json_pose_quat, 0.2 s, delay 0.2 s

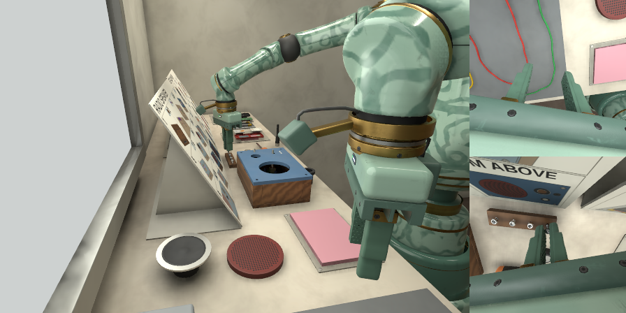R 553 -234 840, -1 0 -100, 47 -88 -1, 8. L 409 391 934, 1 0 -100, -27 -96 0, 44. Base. Camera 556 629 1145, -3 -93 -37, -100 4 -3
{"right": {"position": [0.553, -0.234, 0.840], "rotation": [0.003, -0.970, -0.244, 0.005], "gripper": 0.008}, "left": {"position": [0.409, 0.391, 0.934], "rotation": [0.001, 0.990, -0.138, 0.003], "gripper": 0.044}, "base": [0.000, 0.000, 0.000]}

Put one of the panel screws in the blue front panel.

{"right": {"position": [0.542, -0.175, 0.897], "gripper": 0.000}}
